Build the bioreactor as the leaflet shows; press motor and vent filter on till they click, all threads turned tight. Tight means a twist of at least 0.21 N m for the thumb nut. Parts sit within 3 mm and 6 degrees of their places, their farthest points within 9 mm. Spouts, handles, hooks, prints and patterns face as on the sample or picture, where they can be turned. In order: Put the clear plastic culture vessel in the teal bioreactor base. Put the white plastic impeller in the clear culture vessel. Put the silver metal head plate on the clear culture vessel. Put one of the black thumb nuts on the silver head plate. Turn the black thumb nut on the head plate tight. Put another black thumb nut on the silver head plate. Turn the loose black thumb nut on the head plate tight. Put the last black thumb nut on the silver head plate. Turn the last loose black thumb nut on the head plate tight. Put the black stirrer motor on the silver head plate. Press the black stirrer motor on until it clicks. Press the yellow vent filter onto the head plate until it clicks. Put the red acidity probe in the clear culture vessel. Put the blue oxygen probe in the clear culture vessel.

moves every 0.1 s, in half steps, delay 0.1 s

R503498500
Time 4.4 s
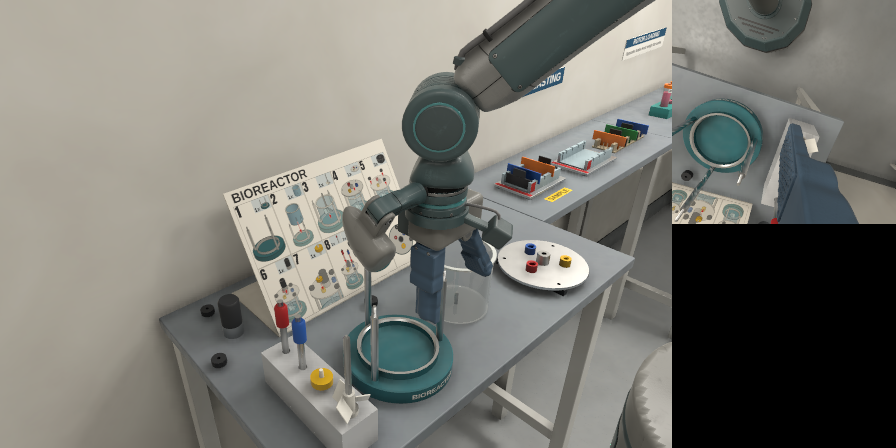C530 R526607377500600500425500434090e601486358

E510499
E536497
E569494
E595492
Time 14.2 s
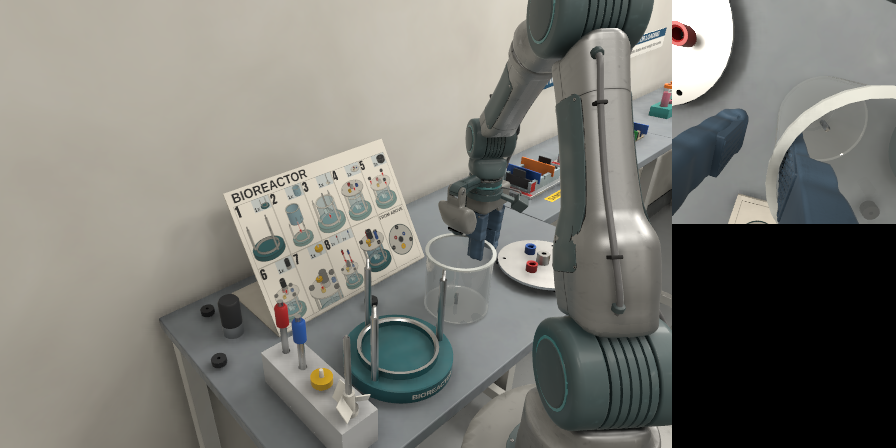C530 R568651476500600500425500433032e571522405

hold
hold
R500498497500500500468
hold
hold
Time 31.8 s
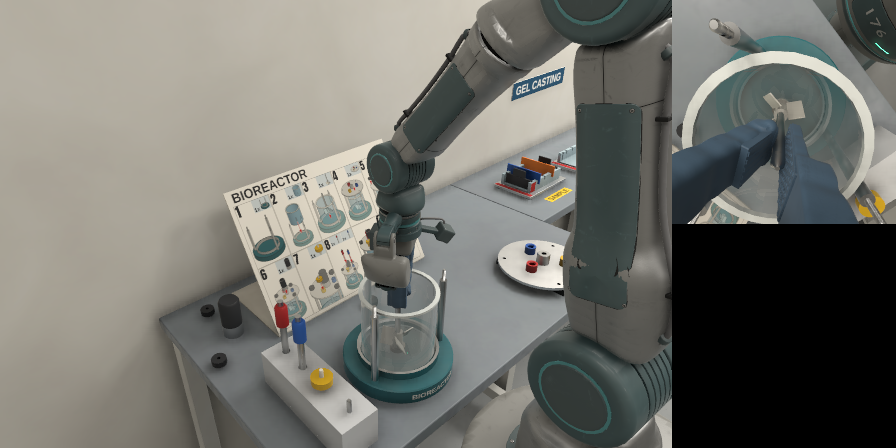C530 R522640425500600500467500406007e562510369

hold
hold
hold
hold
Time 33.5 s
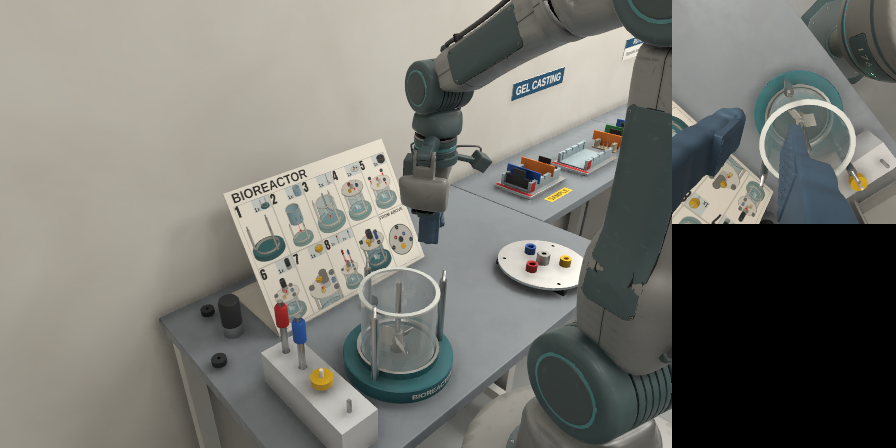C530 R540614437499600500468500405035e571508358

R587524563
R587534561501498497500
R584540560
R583544559
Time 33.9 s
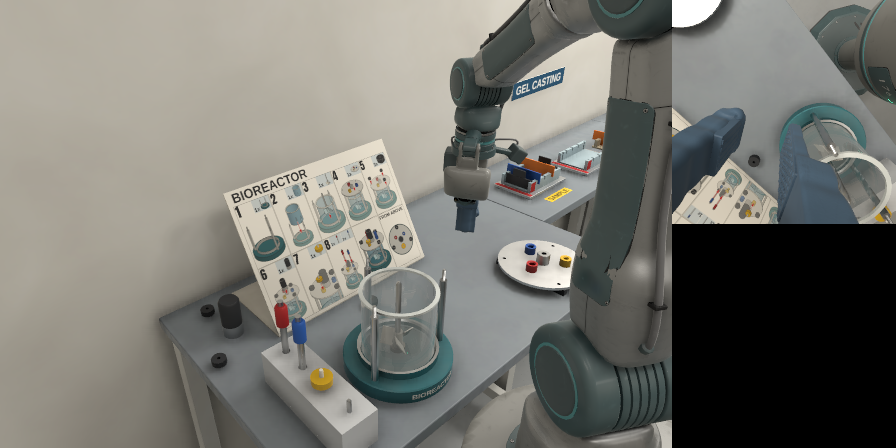C530 R558619451499600500469500405035e570510371

R580548558
R580550556
R580550556
R580550556
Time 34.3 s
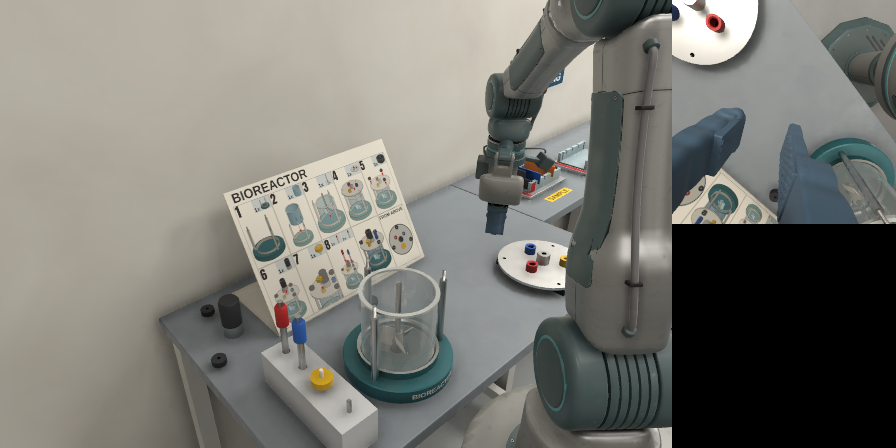C530 R573628463499600500469500405035e573512383

R578552556501498497500
R577552554
R579552554502498499500
R578552553502496499500
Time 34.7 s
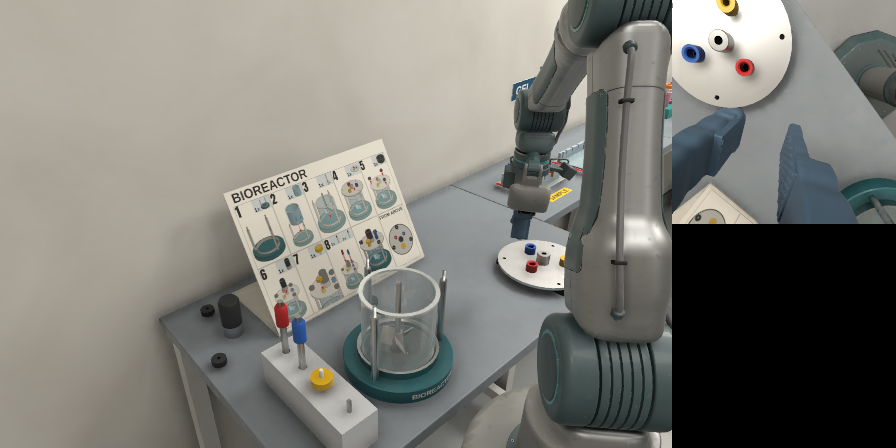C530 R592641477499600500470499405035e581521403

R575552552
R572548549501498497500
R555538538
R534524523504498499500
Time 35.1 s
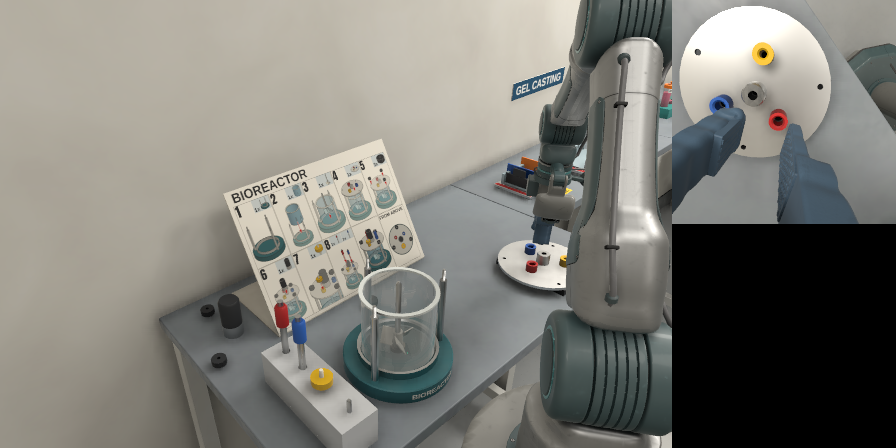C530 R606650487499600499471499404035e588528413

R516510510
hold
R501500498499500498500
hold
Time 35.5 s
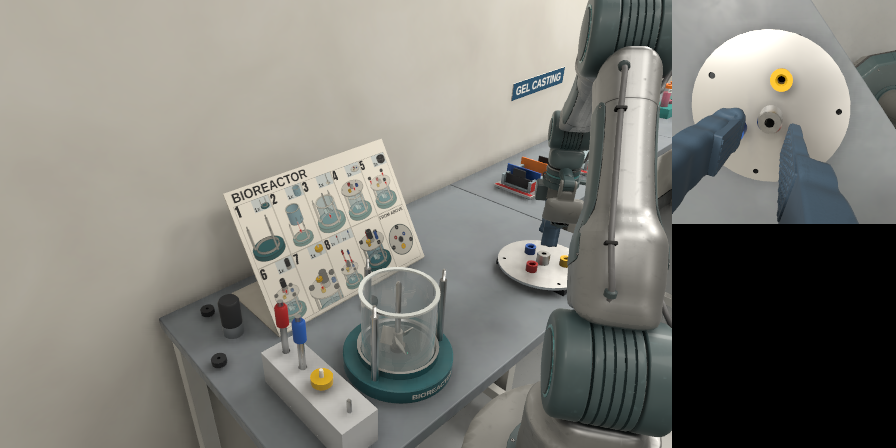C530 R611654490500600501472501404035e590532417

hold
hold
R499496496
R497496497
R496496495
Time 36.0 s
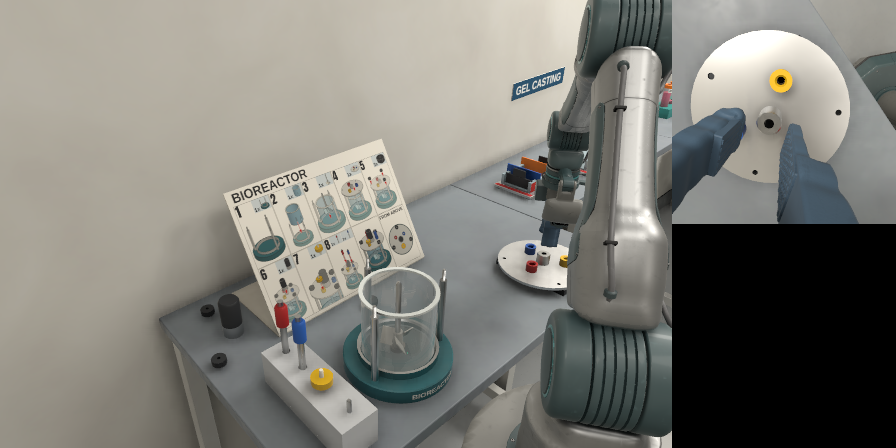C530 R611654490500600500472500404035e590532417

R496496495
hold
hold
R505508496
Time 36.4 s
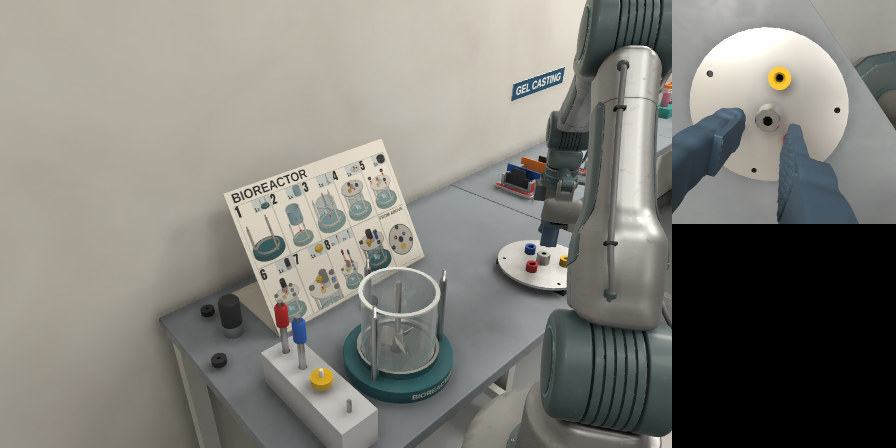C530 R611654490500600500472500404035e590531417

R508522498500498500500
R508536498
R506544498
R503542495
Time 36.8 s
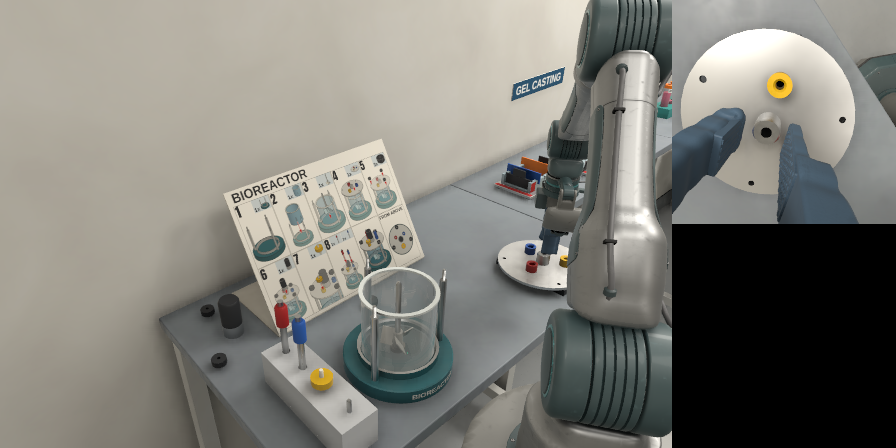C530 R612661490500600500473500404035e592535420

R501534498
R500524500
R501514502
R500506500
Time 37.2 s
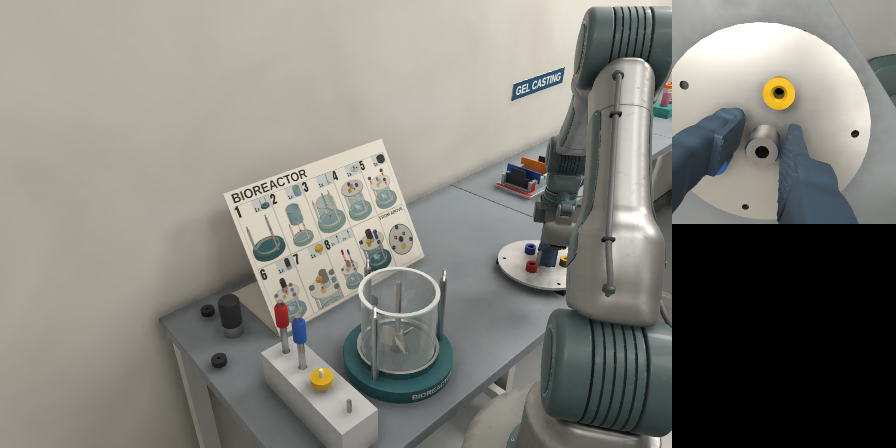C530 R612668490500600500473500404035e593538423

hold
hold
R499496498502500499465
hold
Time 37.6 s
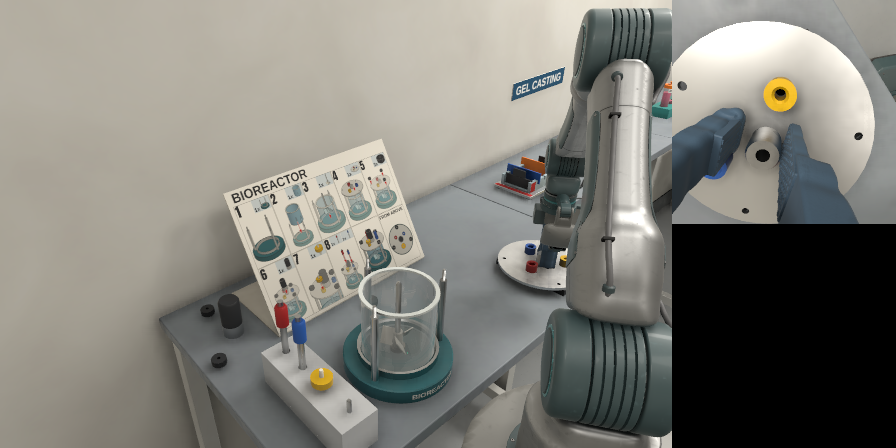C530 R612668490500600500473500404035e593538424

hold
hold
R499494498
R499480498
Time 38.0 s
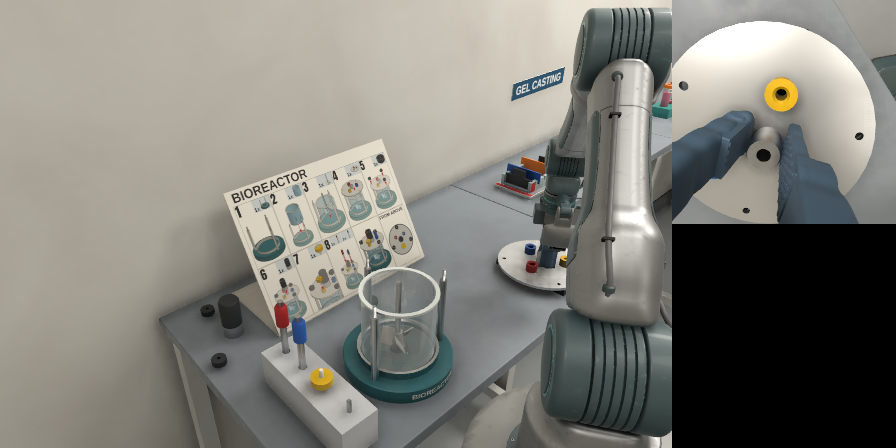C530 R612668490500600501473501404027e593538423

R499464498
R501452498
R501452496
R499466498
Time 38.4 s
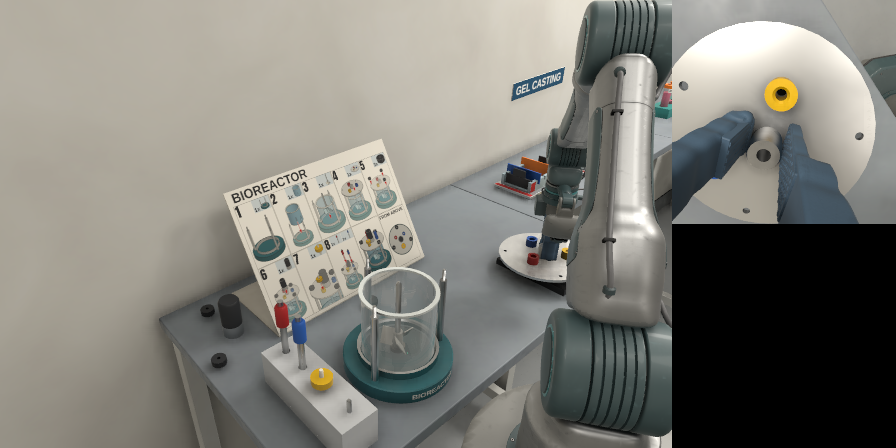C530 R612660490500600501473501404027e592534420

hold
hold
hold
hold
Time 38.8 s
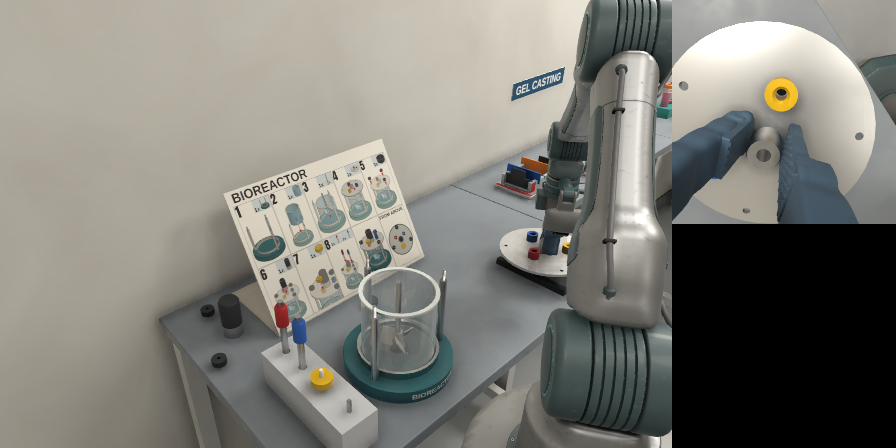C530 R612659490500600500473501404027e591534419

hold
R501494498
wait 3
R489486491
R476474482
R455458467
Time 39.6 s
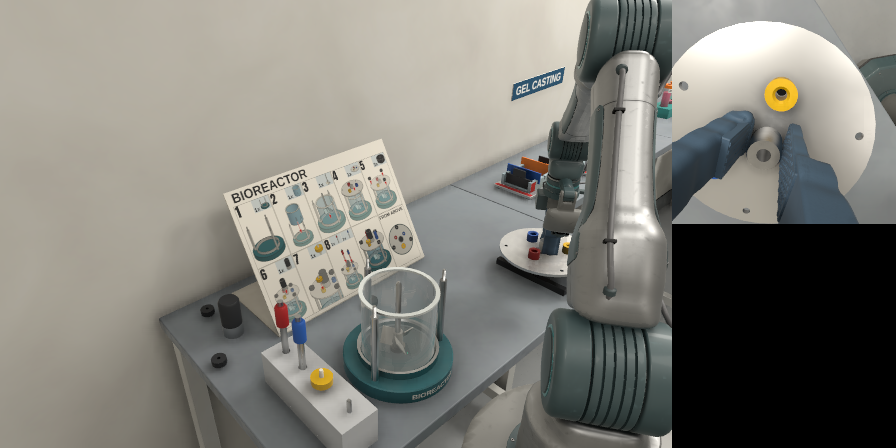C530 R611658489500600501473501404027e590532417

R441446454501502502500
R431440447501506502500
R428438446500508500500
R427438445498510501500
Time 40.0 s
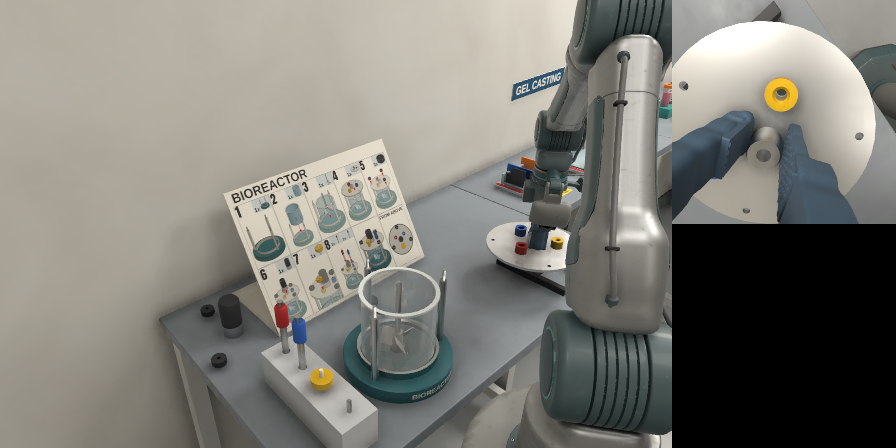C530 R598648480500600501470501405027e582522405

R428438446499512503500
R428440445501516502500
R428440444501518502500
R427440444498522501500
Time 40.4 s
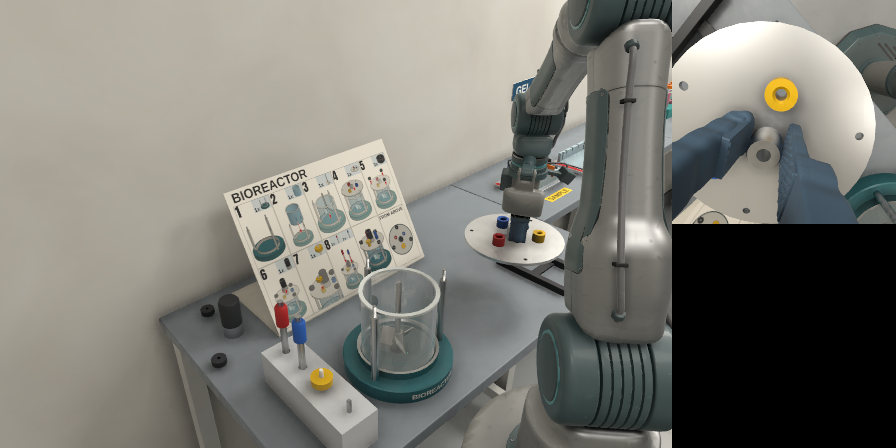C530 R582636468500600501460501408027e575514389

R426440444498526501500
R424440444501530502500
R425442442501530502500
R425446441498530501500
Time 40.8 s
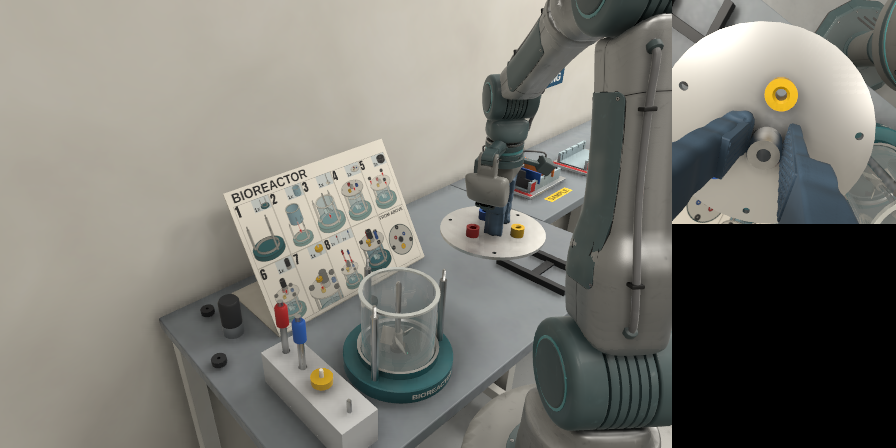C530 R568625458501600501445501416027e571511376

R424450442498530501500
R421454441500528503500
R420460438500526503500
R417470437499520501500
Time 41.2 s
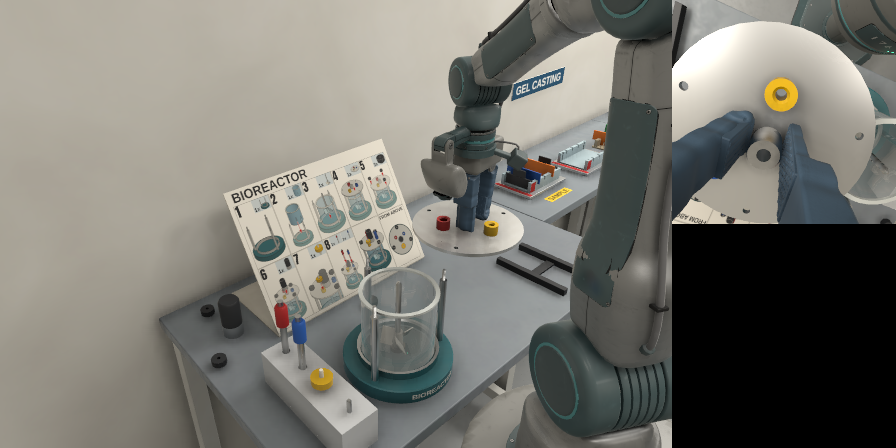C530 R550614444500600501426501432027e571509359

R415480436499514502500
R415492436499508502500
R418506436500504503500
R429526444
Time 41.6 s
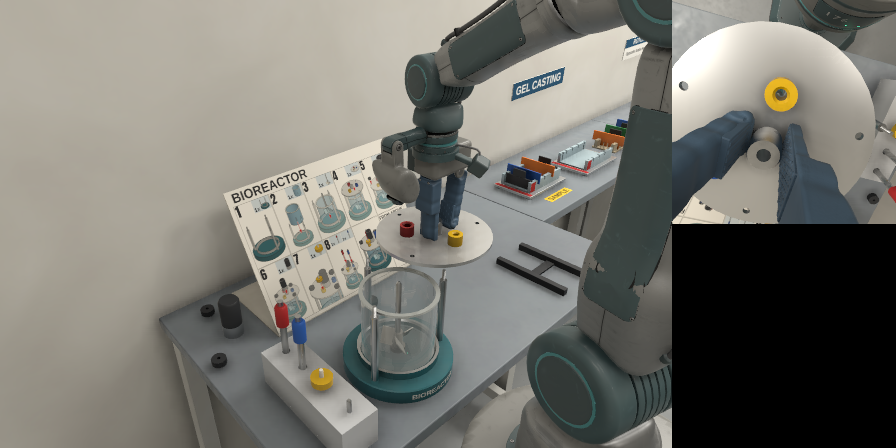C530 R531612431500600501420501440027e573508354

R444540455
R465538474
R484528488
R498516496500502500500
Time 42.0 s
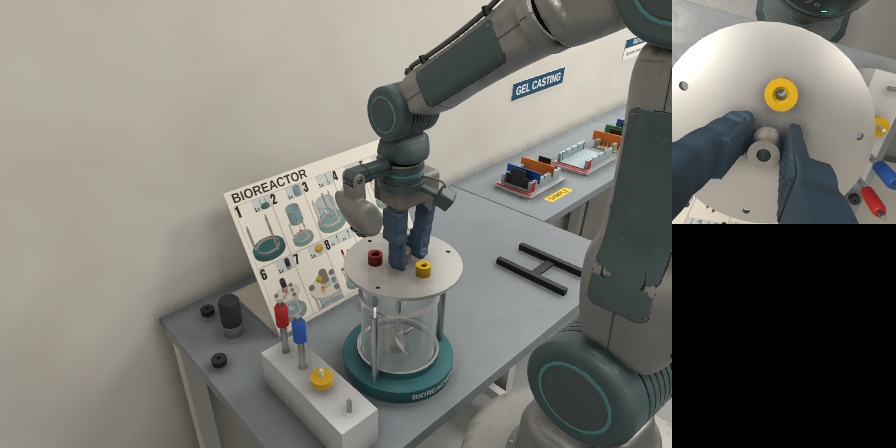C530 R521620423500600501420500440027e571508356

R500506497
hold
hold
hold
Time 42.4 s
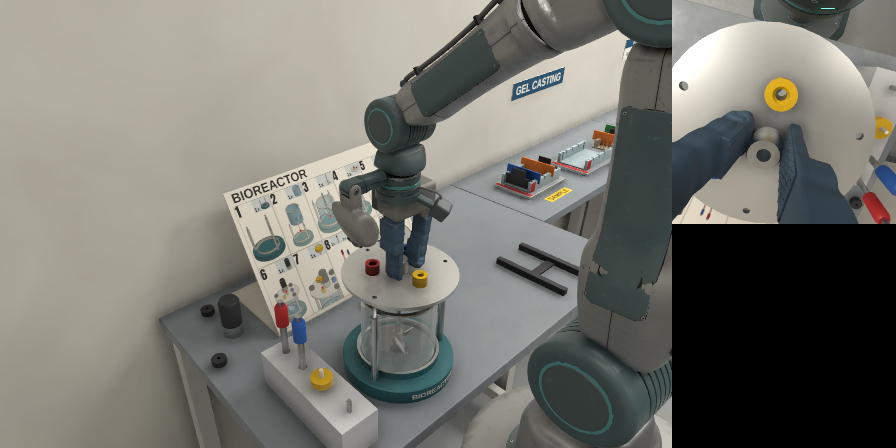C530 R520623422500600501420500441027e570508358

hold
hold
R503496500
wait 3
R501502498
R500510500
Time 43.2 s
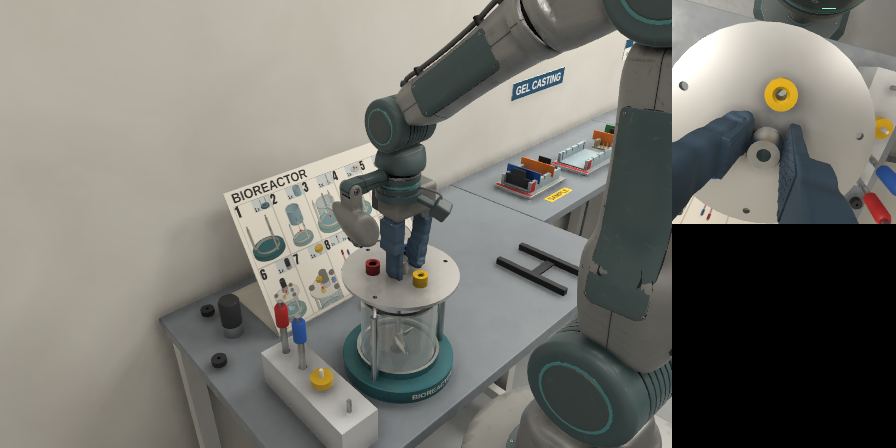C530 R521623423500600501420500441027e570509358

R500514500
R501514498
R502514497
R501516498
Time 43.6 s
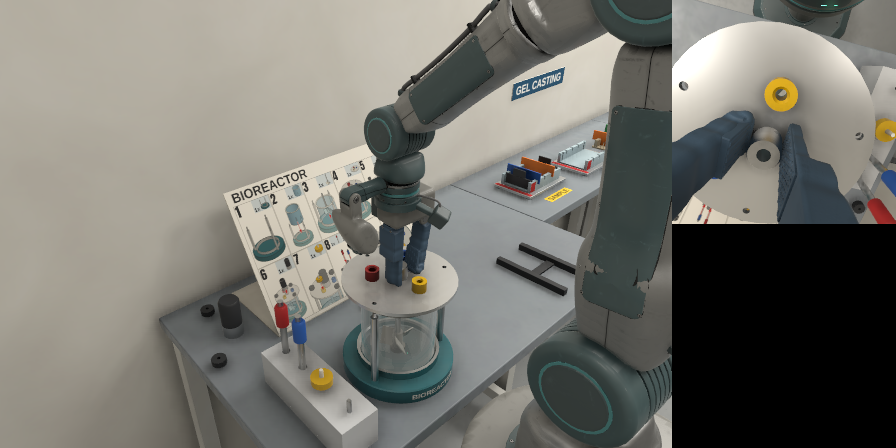C530 R521627423500600500420500441027e568509360

R501516498
R501514498
hold
hold
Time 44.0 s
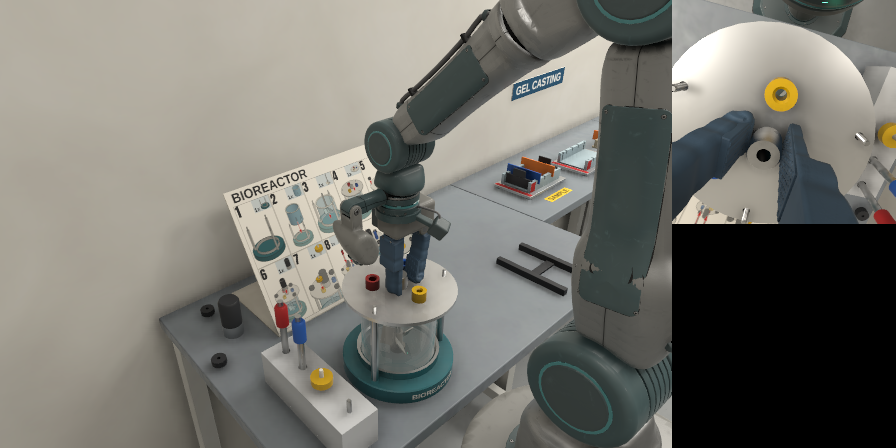C530 R520631423500600501420500441027e566509362

R501500498500500500510
R501500498500500500509
hold
hold
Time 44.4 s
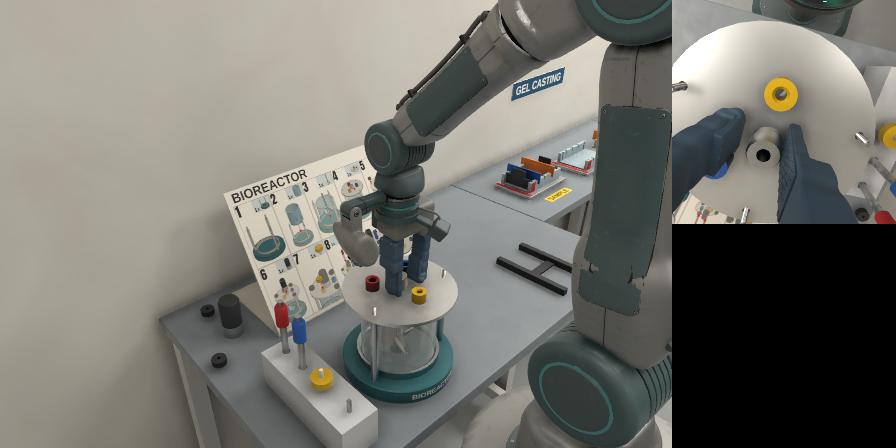C530 R520631423500600501420500441036e566509363

R501496498
R500490497
R498480496
R500460497
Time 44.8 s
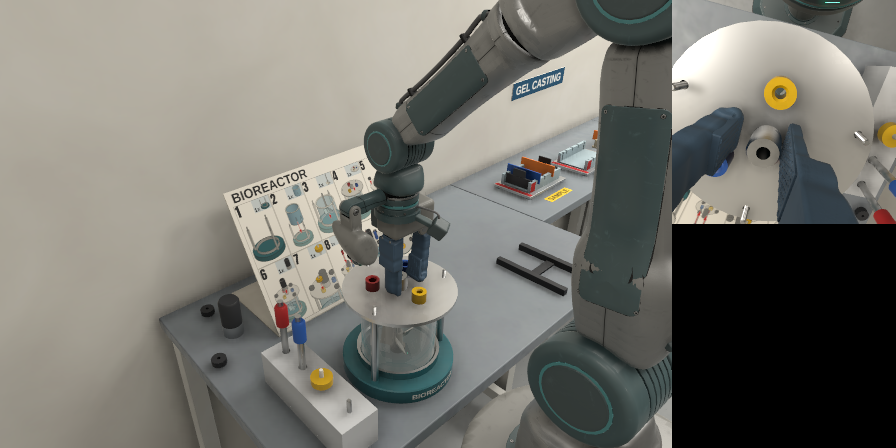C530 R520630423500600501420500441036e567509362

R499440502500498500500
R494434518500494500500
R489442539500490500500
R480460565498486499500
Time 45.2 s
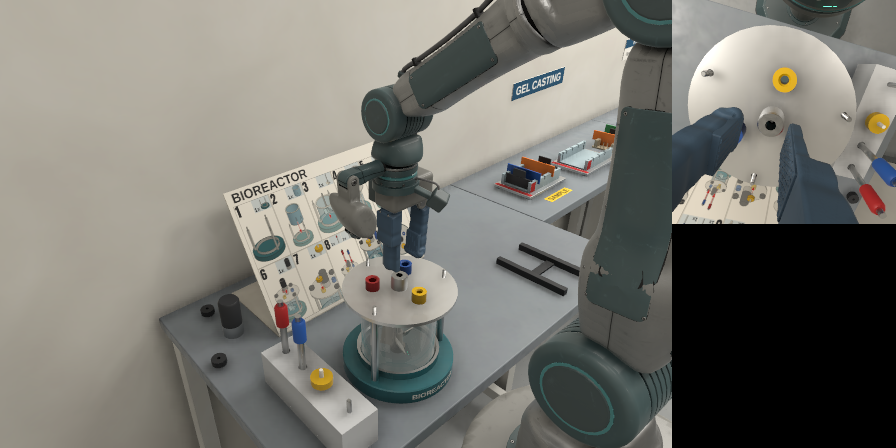C530 R519617427499600501422500437036e569509359

R474482587498482499500
R473512593500484500500
R477540587501488501500
R481562577
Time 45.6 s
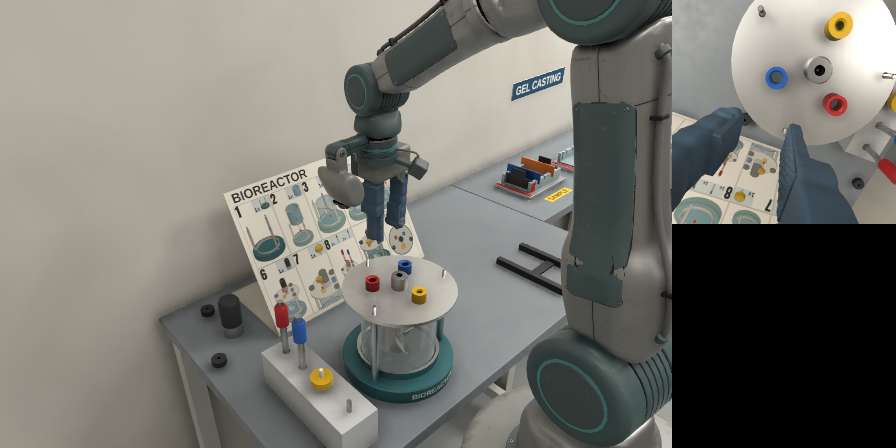C530 R513619446500600500430499429036e559511375

R483574568503496500500
R485582559503494500500
R488588551503492500500
R492592541503488500500
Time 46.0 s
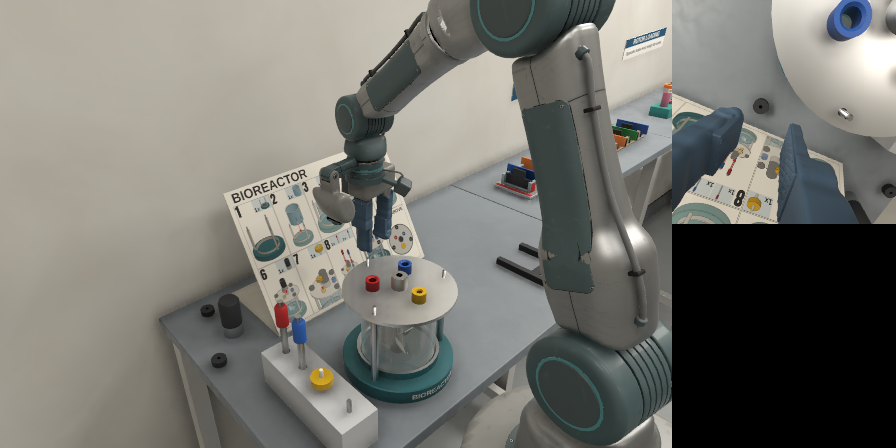C530 R509636460500600500433500426036e550518392

R494588532501488501500
R498568520501490502500
R500542510503494500500
R500518503503496500500
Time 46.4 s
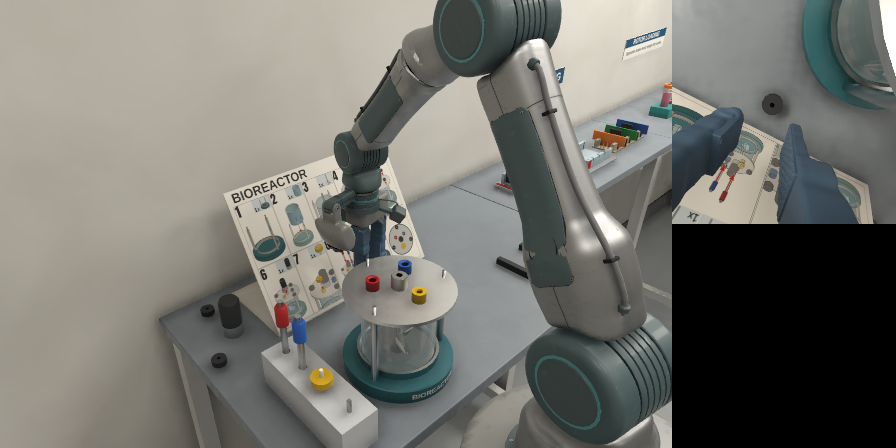C530 R508651465500600500439500421036e545524402

hold
R500498497
hold
hold
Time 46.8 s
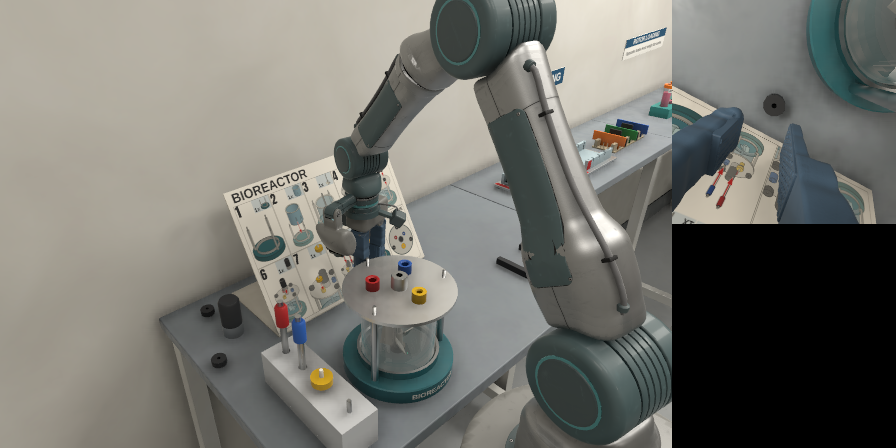C530 R508652465500600501440500420036e544525403

hold
R500510497
R499524498
R499544498
R499556498
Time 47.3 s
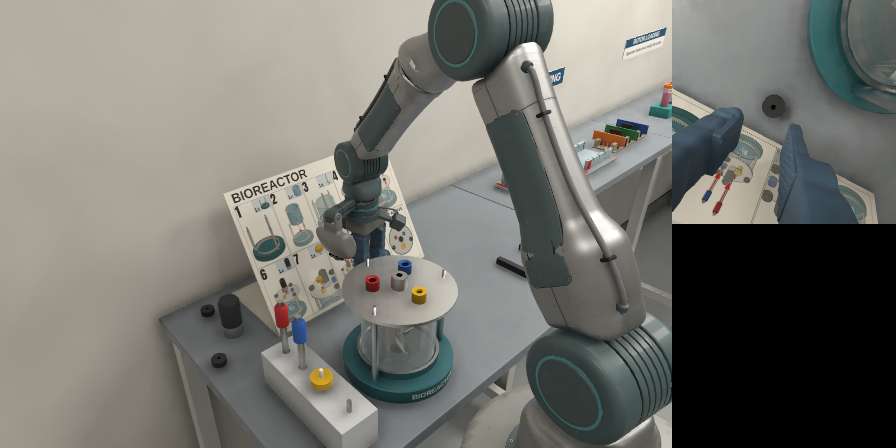C530 R508656465500600501440500420036e543527406

R500556497
R500548497
R500540497
R500534500
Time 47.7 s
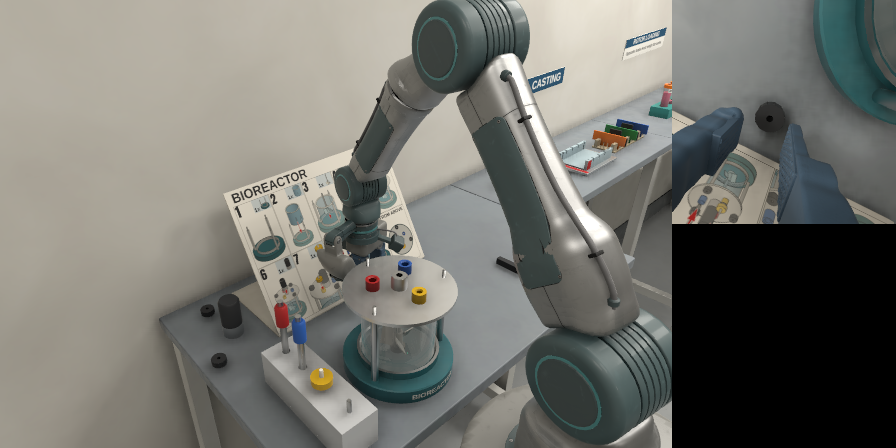C530 R508667465500600500440500420036e540531410

R501522502
R504514502
hold
hold
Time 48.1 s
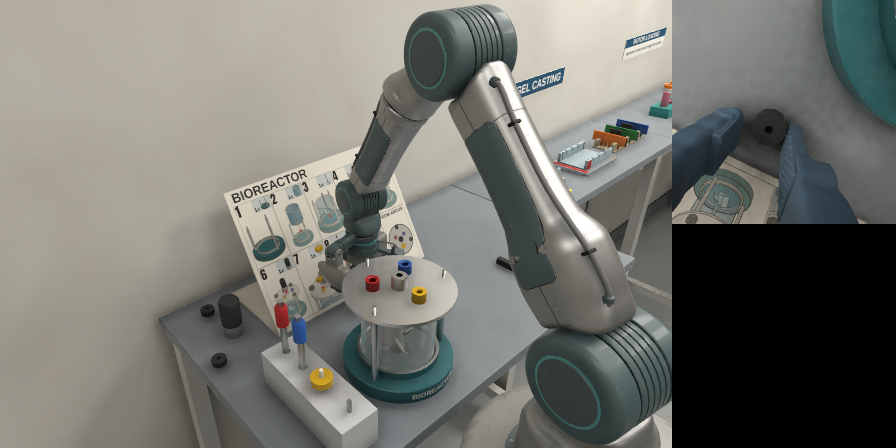C530 R508674466500600501440500420036e538535414

hold
R500498497500500500464
hold
hold
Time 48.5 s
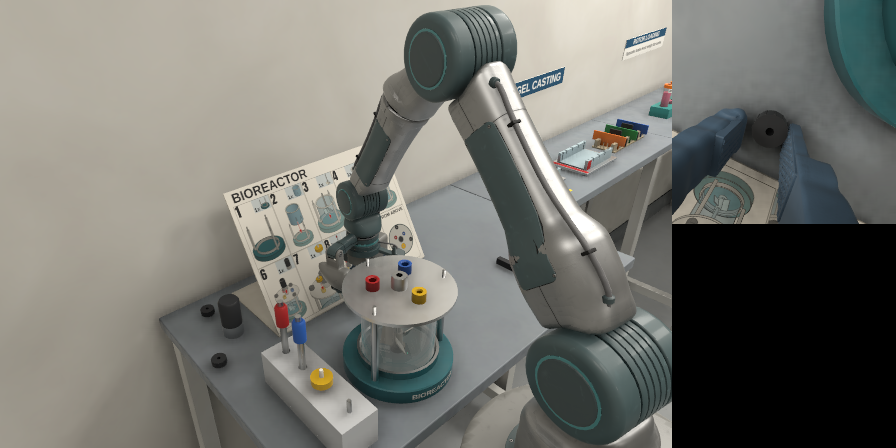C530 R508674466500600500440500420027e538535414

hold
R499492498
R500482497
R502466499
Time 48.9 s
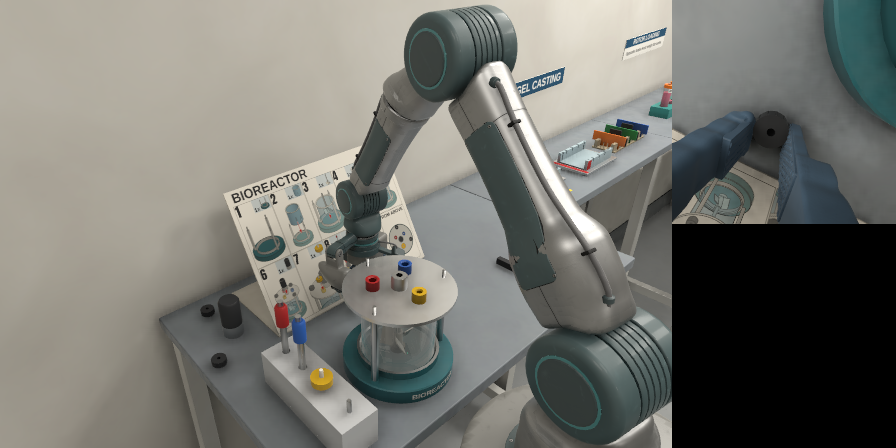C530 R508672466500600500440500420026e539534413

R502448499
R500434497
R499428498
R500440500
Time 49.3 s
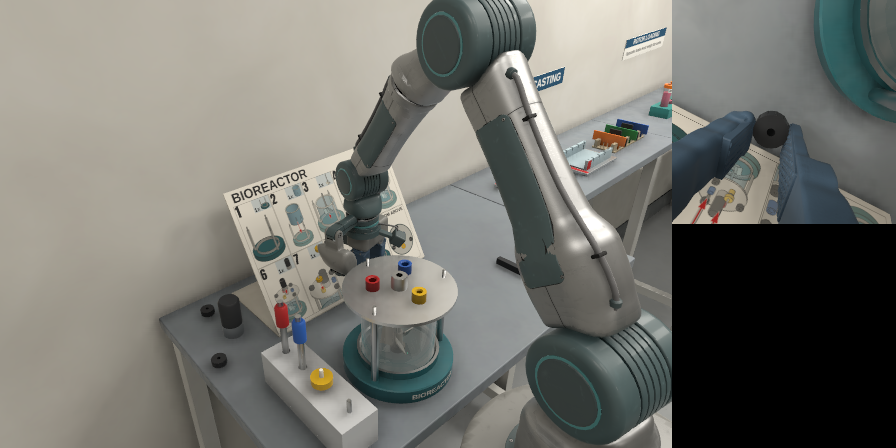C530 R508661466500600501440500420026e541529408

R502458499
R500478497
R500490497
hold
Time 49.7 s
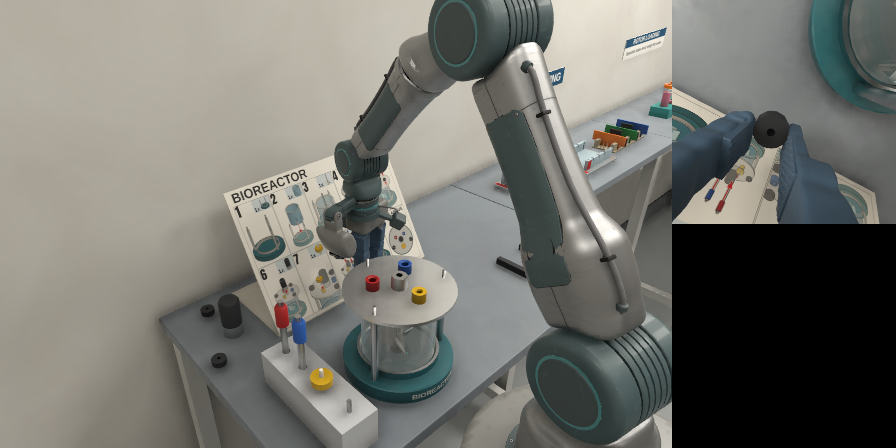C530 R508654466500600500440500420026e544526404

hold
R508482497500490500500
R515464493500474500500
R528436485500454500500
R540418477500436500500
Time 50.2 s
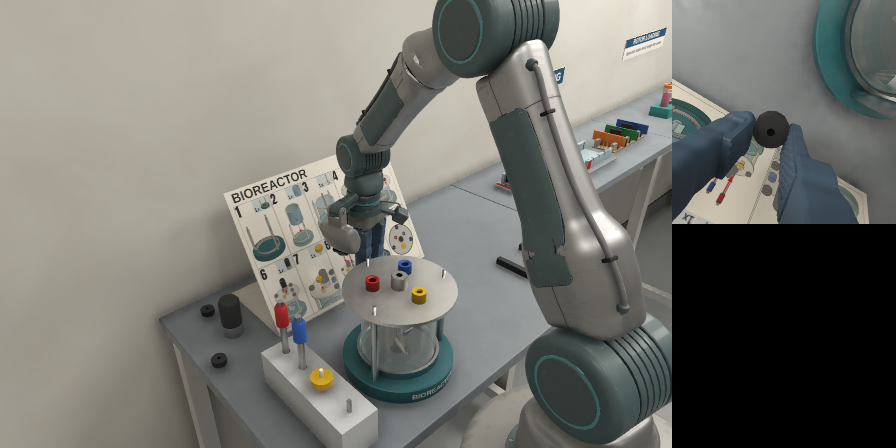C530 R510649465500600500451500413026e548522399

R548412470500426500500
R551418464499422498500
R555428454499420496500
R556442444500420498500
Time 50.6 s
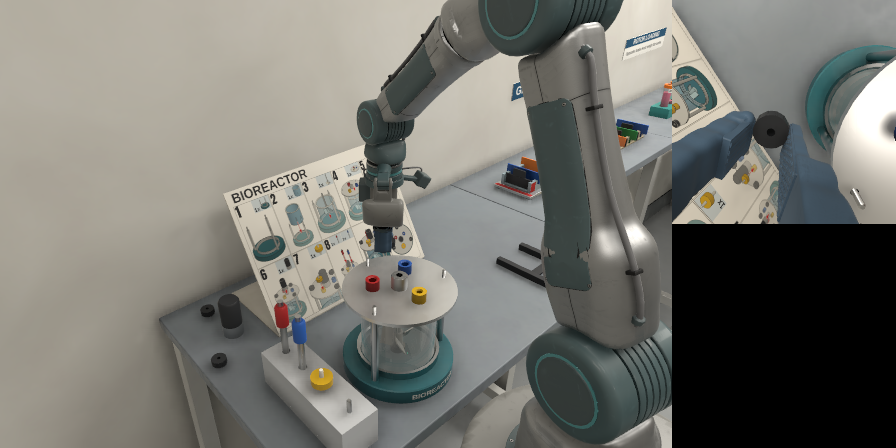C530 R521631459499600501505501400026e558514384

R560456435500422498500
R561466430499422498500
R558476429499420497500
R552482436499420497500
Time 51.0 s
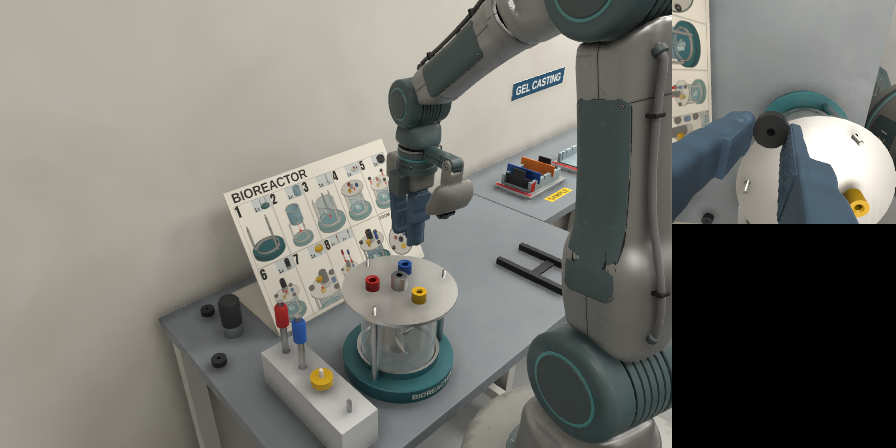C530 R534622445500600501560501420026e567509366

R544490443498420499500
R538498452497420497500
R530506461499422498500
R523512471499428498500
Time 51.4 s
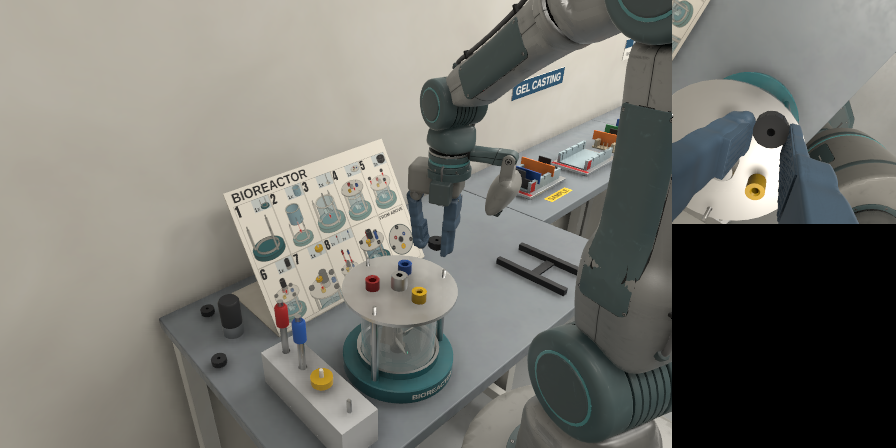C530 R543621433500600501595500468026e572508356

R514512482500446498500
R505506493500466500500
R502502496500484500500
R502500496500494500500
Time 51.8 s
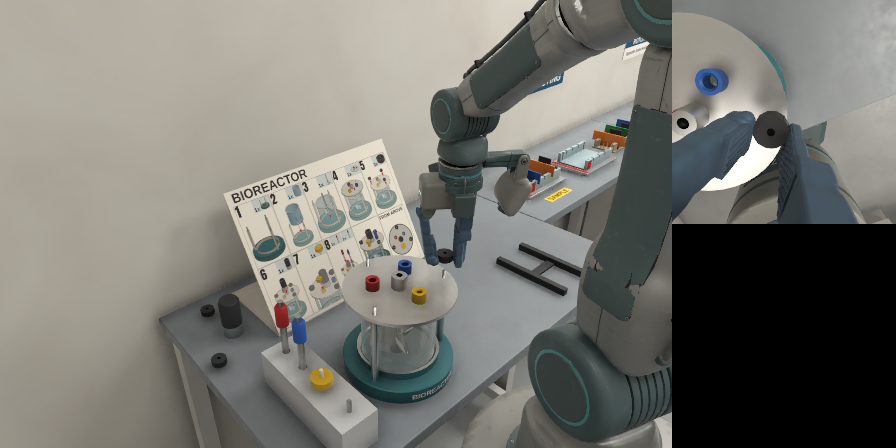C530 R545623430501600501600499503026e572508355

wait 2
R500498498500500500500
hold
R502500498
R502504498
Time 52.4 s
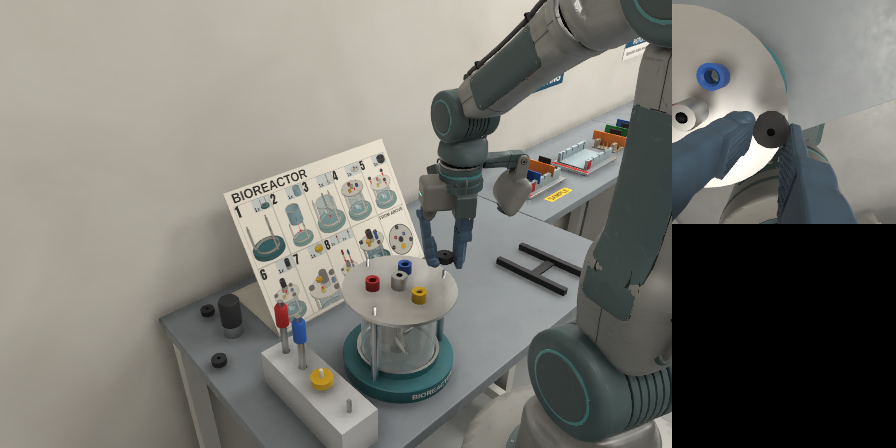C530 R545624430501600500600499505026e572508355

R502510498
R500512498
R500514500
R500514498
